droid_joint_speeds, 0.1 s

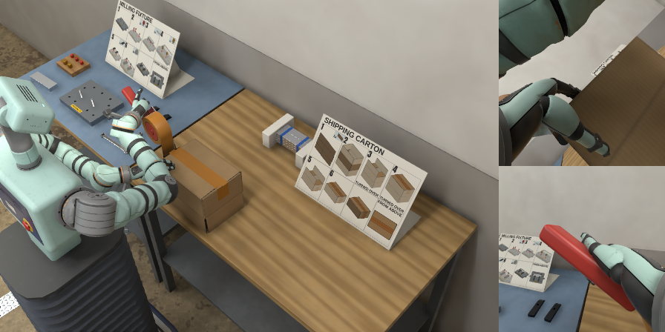R joints 60 3 -61 85 9 -69 131, 495 218 258, 35 70 -62, 92 -14 37, 0, tips 53 83 64, 18 35 68, 4 35 64. L joints 30 29 -72 121 -20 -73 96, 379 -33 158, 63 -31 -71, -63 32 -71, 81, tips 13 11 103, 19 -91 103, 4 -92 104. Torso joints 373. Base. Camera -328 -1245 1643, 46 50 -73, 70 -71 -5

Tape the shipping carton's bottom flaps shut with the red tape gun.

[0.00, 0.00, 0.00, 0.00, 0.00, 0.00, 0.00, 1.00, 0.000, 0.000, 0.000, 0.000, 0.000, 0.000, 0.000, 0.000, 0.000, 0.00, 0.00, 0.00, 0.00, 0.00, 0.00, 0.00, 0.07, 0.000, 0.000, 0.000, 0.000, 0.000, 0.000, 0.000, 0.000, 0.000, 0.000, 0.000, 0.000, 0.00]
